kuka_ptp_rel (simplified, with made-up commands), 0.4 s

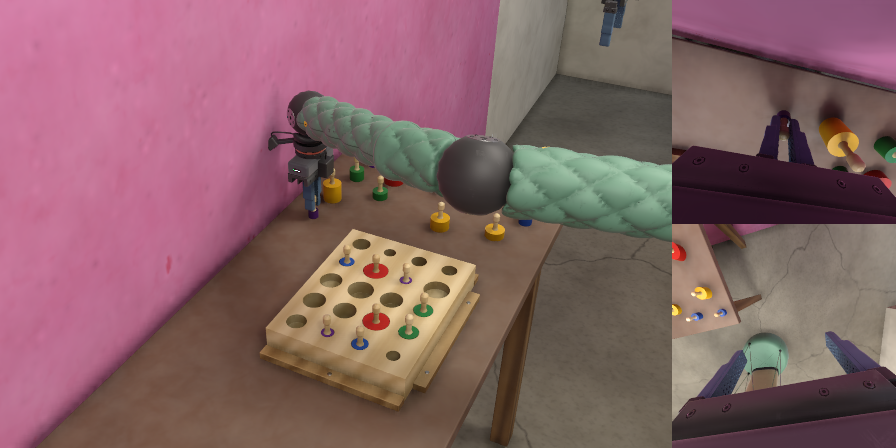R joints 106 59 -83 119 -73 103 -126, 635 -277 317, 0 0 -100, 14 -99 0, 110. L joints 97 29 -112 59 105 -77 34, 1020 295 38, 0 0 -100, 14 -99 0, 13. Torso joints 524. Camera 158 1380 942, 49 -66 -57, -81 -59 -1

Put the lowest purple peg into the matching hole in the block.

R: PTP_REL {A1 0.01, A2 0.02, A3 0.01, A4 0.08, A5 0.00, A6 -0.01, A7 0.05}
L: PTP_REL {A1 2.57, A2 1.82, A3 -1.27, A4 3.70, A5 0.83, A6 -0.32, A7 1.33}
L: GRIP(0.0)
